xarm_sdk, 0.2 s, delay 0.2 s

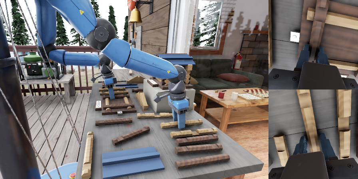R 639 -182 19, 17 0 -99, 0 -100 0, 36. L 367 162 34, 18 0 -98, -1 -100 0, 22. Base. Camera 314 -715 362, 20 93 -31, 98 -21 2
right.set_servo_cartesian([638.7, -182.2, 18.8, 180.0, -9.8, -0.2])
right.set_gripper_position(327)
left.set_servo_cartesian([367.3, 161.6, 33.9, -180.0, -10.2, -0.3])
left.set_gripper_position(200)
base.move(0.0, 0.0, 0.0)

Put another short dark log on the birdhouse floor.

right.set_servo_cartesian([638.2, -182.3, 17.9, 180.0, -9.9, -0.2])
right.set_gripper_position(23)
left.set_servo_cartesian([367.2, 161.5, 33.5, -180.0, -10.3, -0.3])
left.set_gripper_position(312)
base.move(0.1, 0.1, 0.0)
